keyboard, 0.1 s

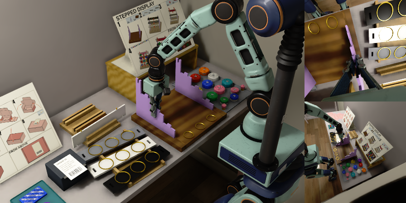R 2 1102 1367, -3 100 3, -70 0 -71, 5. Base. Camera 1206, -1 61 79, 100 1 0

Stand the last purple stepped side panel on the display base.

> d1 z14
